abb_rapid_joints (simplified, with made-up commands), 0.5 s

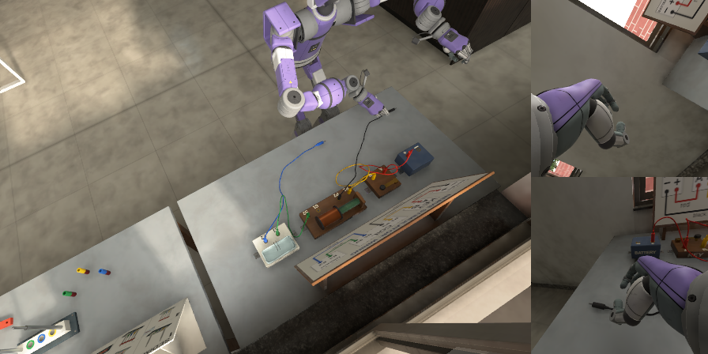R joints 107 28 -103 119 16 -57 134, 471 105 61, 3 67 -74, 100 -5 0, 13, tips 17 27 107, 17 67 108, 6 43 74, -10 40 66. L joints 148 85 -114 130 25 -60 51, 547 371 243, 49 40 -77, -87 16 -47, 13, tips 17 -27 106, 17 -68 108, 6 -43 74, -10 -40 66. Torso joints 354. Base. Camera 1057 -681 1158, -45 12 -88, 46 88 -12
T_ROB_R: MoveAbsJ [107.1,28.0,-103.0,119.5,15.8,-56.6,133.6], v10, fine, tool0;
T_ROB_R: g_MoveTo 13.3;
T_ROB_R: Set_thumb [17.2,26.9,106.7];
T_ROB_R: Set_index [17.3,67.1,108.0];
T_ROB_R: Set_middle [5.8,43.3,73.7];
T_ROB_R: Set_ring [-9.8,40.2,66.0];
T_ROB_L: MoveAbsJ [147.5,85.2,-114.0,129.6,25.4,-59.8,50.9], v10, fine, tool0;
T_ROB_L: g_MoveTo 13.4;
T_ROB_L: Set_thumb [16.9,-27.0,106.4];
T_ROB_L: Set_index [17.2,-67.6,107.7];
T_ROB_L: Set_middle [6.4,-43.3,74.1];
T_ROB_L: Set_ring [-9.9,-40.4,65.6];
Set_torso [354.3];
Set_base [0.0,0.0,0.0];

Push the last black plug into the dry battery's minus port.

T_ROB_R: MoveAbsJ [106.8,11.7,-106.3,106.2,21.3,-64.3,130.8], v150, fine, tool0;
T_ROB_R: g_MoveTo 13.1;
T_ROB_R: Set_thumb [17.1,26.7,106.6];
T_ROB_R: Set_index [17.3,66.2,108.0];
T_ROB_R: Set_middle [5.8,43.4,73.9];
T_ROB_R: Set_ring [-9.8,40.3,65.8];
T_ROB_L: MoveAbsJ [147.7,85.2,-113.9,129.7,25.6,-59.9,50.8], v10, fine, tool0;
T_ROB_L: g_MoveTo 13.8;
T_ROB_L: Set_thumb [16.9,-26.3,106.5];
T_ROB_L: Set_index [17.0,-67.5,107.6];
T_ROB_L: Set_middle [6.4,-43.3,74.3];
T_ROB_L: Set_ring [-9.9,-40.5,65.4];
Set_torso [353.4];
Set_base [0.0,0.1,0.0];
